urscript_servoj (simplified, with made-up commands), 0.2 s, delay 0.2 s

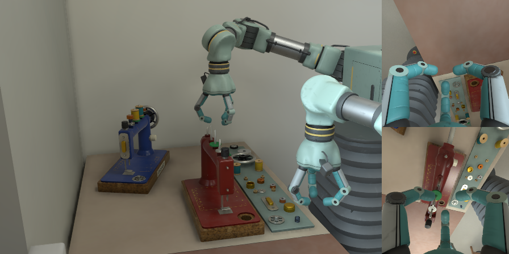R joints 110 22 -99 92 -106 106 45, 506 -73 253, 1 0 -100, -98 18 -1, 44, tips 0 -30 132, 26 14 132, -26 15 132. L joints 91 67 -84 132 -124 116 44, 359 303 167, 0 -1 -100, 95 30 0, 33, tips 0 24 133, 21 -12 132, -21 -12 132. Torso joints 349. Base. Camera 711 1112 600, -10 -95 -29, -99 11 -3
right: servoj([1.9265, 0.3820, -1.7269, 1.6075, -1.8414, 1.8575, 0.7818])
right: rq_move(176)
right: set_thumb([0.000, -0.030, 0.132])
right: set_index([0.026, 0.014, 0.132])
right: set_middle([-0.026, 0.015, 0.132])
left: servoj([1.5966, 1.1653, -1.4727, 2.3043, -2.1617, 2.0245, 0.7724])
left: rq_move(196)
left: set_thumb([0.000, 0.024, 0.133])
left: set_index([0.021, -0.012, 0.132])
left: set_middle([-0.021, -0.012, 0.132])
set_torso([0.349])
set_base([0.000, 0.000, 0.0000])

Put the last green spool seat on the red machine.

right: servoj([1.8654, 0.7071, -1.7336, 1.9485, -1.9315, 1.8283, 1.2143])
right: set_index([0.026, 0.015, 0.133])
left: servoj([1.5960, 1.1666, -1.4732, 2.3024, -2.1617, 2.0235, 0.7695])
left: rq_move(195)
left: set_index([0.021, -0.013, 0.133])
left: set_middle([-0.022, -0.013, 0.133])
set_base([0.000, 0.000, 0.0001])
